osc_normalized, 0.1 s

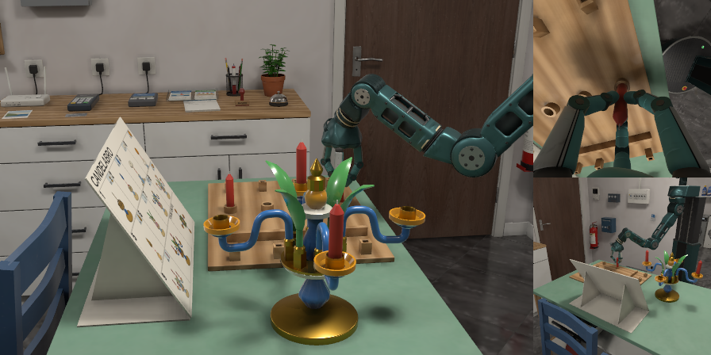R 585 -81 78, 0 -1 -100, -90 43 0, 13, tips 0 -14 152, 10 6 152, -15 9 152. Base. Camera 276 1297 571, 32 -89 -32, -94 -34 -1

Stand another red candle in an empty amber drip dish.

[0.004, 0.007, 0.055, 0.000, 0.000, 0.000, 1.00, 0.000, 0.000, 0.000, 0.000, 0.000, 0.000, 0.000, 0.000, 0.000, 0.000, 0.000, 0.000]
